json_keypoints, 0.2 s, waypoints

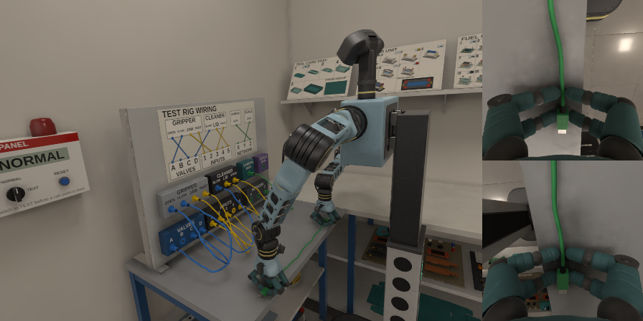R 216 -16 -8, 0 0 -100, 100 -7 0, 6, tips 19 -11 109, 19 12 109, -19 15 109, -19 -14 109. L 214 487 -8, 0 0 -100, -100 7 0, 5, tips 19 10 108, 19 -10 108, -19 -14 108, -19 15 108. Base. Camera -190 1090 602, 60 -76 -23, -79 -60 -8
{"right": {"points": [216.0, -16.3, 112.1, 203.0, -15.6, -7.9, 229.4, -17.3, -7.9], "thumb": [18.7, -11.1, 108.7], "index": [18.6, 11.6, 108.7], "middle": [-18.6, 14.8, 108.6], "ring": [-18.6, -14.4, 108.6]}, "left": {"points": [213.2, 486.6, 111.7, 201.4, 487.7, -8.4, 226.0, 486.0, -8.3], "thumb": [18.6, 10.4, 108.3], "index": [18.6, -10.5, 108.3], "middle": [-18.6, -14.4, 108.3], "ring": [-18.6, 14.5, 108.2]}, "base": [0.0, 0.0, 0.000]}

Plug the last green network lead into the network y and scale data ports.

{"right": {"points": [216.8, -16.7, 109.0, 206.7, -16.4, -11.0, 226.8, -17.8, -11.0], "thumb": [18.7, -7.4, 108.7], "index": [18.6, 7.8, 108.7], "middle": [-18.6, 16.3, 109.3], "ring": [-18.6, -15.9, 109.2]}, "left": {"points": [213.7, 487.2, 108.8, 203.8, 487.9, -11.2, 224.0, 486.5, -11.2], "thumb": [18.6, 6.3, 109.3], "index": [18.6, -6.5, 109.4], "middle": [-18.6, -16.0, 108.6], "ring": [-18.6, 16.0, 108.6]}, "base": [0.2, 0.0, 0.000]}
